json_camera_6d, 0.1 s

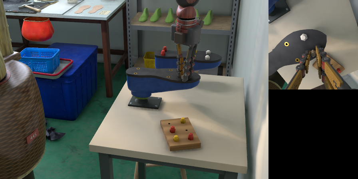R 177 -57 1228, 3 88 48, 77 29 -57, 16. Camera 697, -3 -88 -48
{"arm": {"position": [0.177, -0.057, 1.228], "rotation": [0.642, -0.381, 0.665, 0.766, 0.289, -0.574], "gripper": 0.016}}

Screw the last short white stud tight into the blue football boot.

{"arm": {"position": [0.177, -0.057, 1.229], "rotation": [0.920, -0.207, 0.333, 0.391, 0.431, -0.813], "gripper": 0.000}}
